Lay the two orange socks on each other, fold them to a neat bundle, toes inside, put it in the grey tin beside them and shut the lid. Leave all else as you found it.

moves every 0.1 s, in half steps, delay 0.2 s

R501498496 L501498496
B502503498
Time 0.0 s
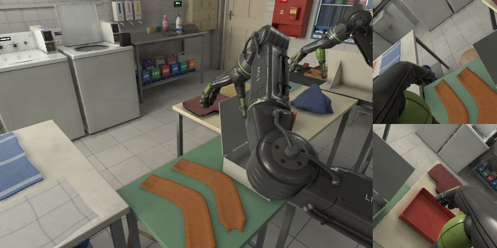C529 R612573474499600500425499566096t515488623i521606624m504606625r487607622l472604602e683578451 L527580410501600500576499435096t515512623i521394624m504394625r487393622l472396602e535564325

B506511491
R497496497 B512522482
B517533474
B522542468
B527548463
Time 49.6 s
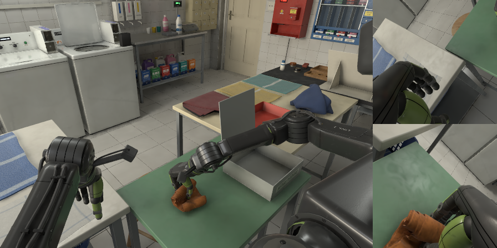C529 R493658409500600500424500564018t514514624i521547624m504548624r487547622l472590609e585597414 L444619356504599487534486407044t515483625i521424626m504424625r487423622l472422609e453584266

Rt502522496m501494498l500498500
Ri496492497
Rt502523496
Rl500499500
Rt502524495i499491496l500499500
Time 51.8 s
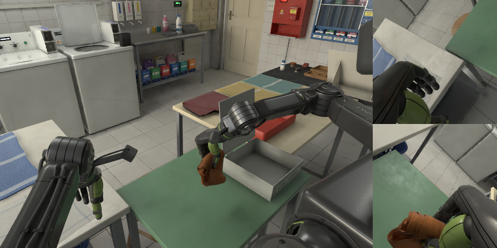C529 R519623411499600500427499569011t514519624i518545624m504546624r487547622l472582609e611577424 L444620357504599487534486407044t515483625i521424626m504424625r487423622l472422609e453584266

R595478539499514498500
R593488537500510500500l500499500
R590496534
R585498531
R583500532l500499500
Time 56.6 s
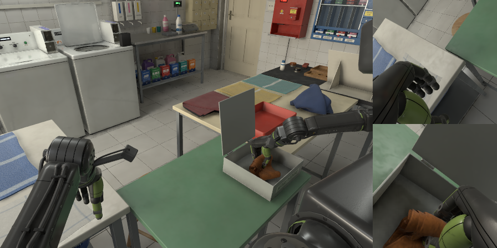C529 R568653443500600500438500578016t514523624i520553626m504555626r487556622l472574609e660592416 L444620357504599487534486407044t515483625i521424626m504424625r487423622l472422609e453584266

R499496502500500500500i501517498l501503500
R497496505t500497500i500505498r501507499l500502500
R496494507m500501500
R492492508t500501500i500499500
R490492509
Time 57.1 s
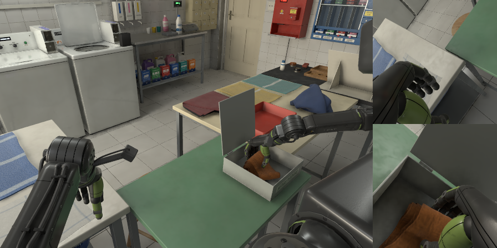C529 R567652445500600500437500578050t515514624i521579625m504579625r487579622l472581609e658592417 L444620357504599487534486407044t515483625i521424626m504424625r487423622l472422609e453584266

R492490508
R494486510
R498480507
R501472504502502501500
R506454507507510504500
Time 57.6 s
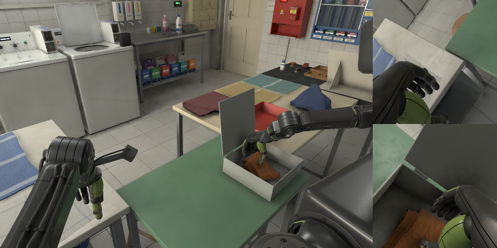C529 R565649447500600500437500578048t515515624i521578625m504579625r488579621l472581609e656591418 L444620357504599487534486407044t515483625i521424626m504424625r487423622l472422609e453584266

R508436508513516509500
R511418510516518512500
R514408515520520513500
R518404520522520513500
R519402526522518513500
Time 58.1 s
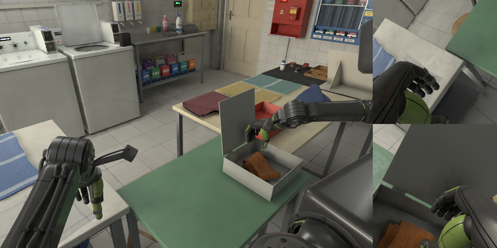C529 R567630451492599513449484585048t515516624i521578625m504579625r488579621l472581609e660586416 L444619357504599487534486407044t515483625i521424626m504424625r487423622l472422609e453584266

R520402530523514510500e514472492 Le499500502
R519404532523510508500
R514404536519506509500
R508406539517502508500
R501414541516500506500
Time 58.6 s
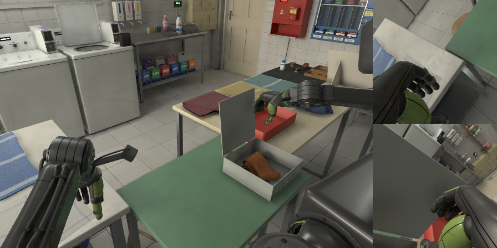C529 R571604460484593535463462585048t515516624i521578625m504579625r488579621l472581609e664580414 L444620357504599487534486407044t515483625i521424626m504424625r487423622l472422609e453584266

R496424540514500505500
R494442533509500504500
R495460520505500503500
R498480509503500503500
hold
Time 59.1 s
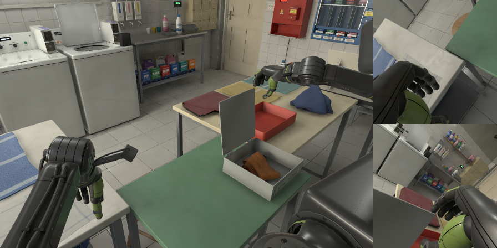C529 R570586470481588543464453581048t515516624i521578625m504579625r488579621l472581609e661576416 L444620357504599487534486407044t515483625i521424626m504424625r487423622l472422609e453584266

R504498499
hold
R500500500
R487500514
R475502530499500498500
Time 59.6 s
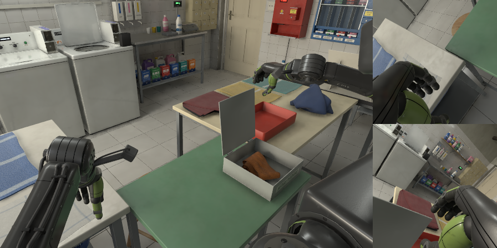C529 R570585470480587544465451580048t515516624i521578625m504579625r488579621l472581609e661576416 L444619357504599487534486407044t515483625i521424626m504424625r487423622l472422609e453584266

R469510537
R470516535502500499500
R483526521
R497534505e500504500
R505538497e508510498
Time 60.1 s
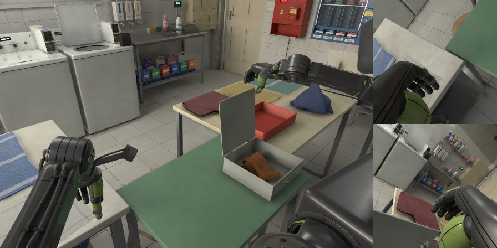C529 R562589479481588544464452580048t515516624i521578625m504579625r488579621l472581609e653577419 L444620357504599487534486407044t515483625i521424626m504424625r487423622l472422609e453584266

R509534494
R516522481
R527510468
R535498460
R540496456r500499500
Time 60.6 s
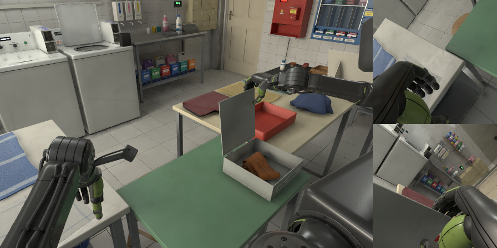C529 R564597476481587545464451580048t515516624i521578625m504579625r488580621l472581609e656579418 L444620357504599487534486407044t515483625i521424626m504424625r487423622l472422609e453583266

R542498456
R544500457498498501500
R550504454498494501500r500498500
R555510450500490500500
R556518448500488500500r500499500
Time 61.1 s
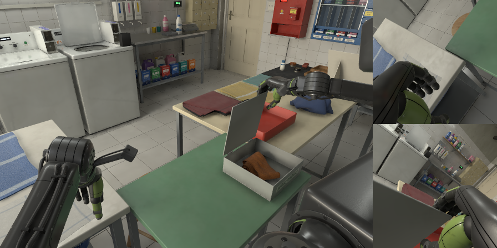C529 R577597463479587544463451579048t515516624i521578625m504579625r488579621l472581609e671580410 L444620357504599487534486407044t515483625i521424626m504424625r487423622l472422609e453584266

R554526448498488501500
R547540450498488499500
R538550455500488500500
R533556460500488500500
R529560463498488501500e535506445
